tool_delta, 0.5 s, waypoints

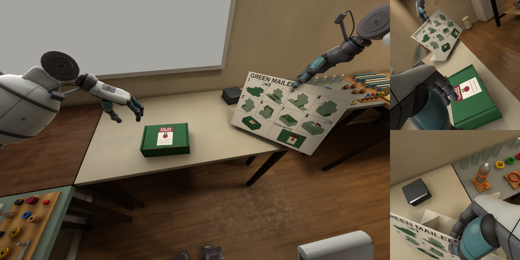R 457 319 532, -61 75 -25, 41 57 71, 0, tips 21 51 152, 29 69 153, 6 70 154. L -295 407 408, 0 100 0, -98 0 -20, 60, tips 21 -18 153, 30 -98 155, 6 -98 155. Base. Head -10 50. Camera 618, 0 77 64, 100 0 0

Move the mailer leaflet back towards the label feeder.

R591465568531461449500t502519492i500488495m501493497 L500500500500500500501t500500500i500500500m500500500 B500500500
